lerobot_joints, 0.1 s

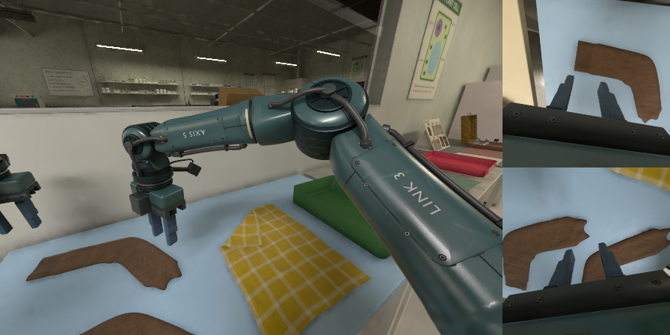R joints 126 3 -121 71 -47 78 -70, 498 11 946, 2 1 -100, -82 -57 -2, 41. L joints 105 24 -96 30 98 -94 6, 653 319 952, 13 -3 -99, 0 -100 3, 41. Torso joints 250. Base. Head -23 20. Camera 116 -36 1220, 87 -37 -33, -39 -92 0
{"right_j1.pos": 125.5, "right_j2.pos": 2.5, "right_j3.pos": -120.7, "right_j4.pos": 71.4, "right_j5.pos": -47.1, "right_j6.pos": 77.9, "right_j7.pos": -70.2, "right_grip.pos": 37, "left_j1.pos": 104.7, "left_j2.pos": 23.9, "left_j3.pos": -96.3, "left_j4.pos": 30.0, "left_j5.pos": 97.9, "left_j6.pos": -94.1, "left_j7.pos": 6.1, "left_grip.pos": 37, "t1.pos": 249.8, "forward.pos": 0.0, "left.pos": 0.0, "turn_left.pos": 0.0, "pan.pos": -22.8, "tilt.pos": 19.5}

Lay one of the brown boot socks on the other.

{"right_j1.pos": 125.7, "right_j2.pos": 2.6, "right_j3.pos": -120.7, "right_j4.pos": 71.7, "right_j5.pos": -47.1, "right_j6.pos": 77.8, "right_j7.pos": -70.0, "right_grip.pos": 37, "left_j1.pos": 104.8, "left_j2.pos": 24.3, "left_j3.pos": -96.3, "left_j4.pos": 30.8, "left_j5.pos": 97.9, "left_j6.pos": -94.0, "left_j7.pos": 6.6, "left_grip.pos": 37, "t1.pos": 249.8, "forward.pos": 12.3, "left.pos": 7.6, "turn_left.pos": -0.8, "pan.pos": -22.8, "tilt.pos": 19.5}
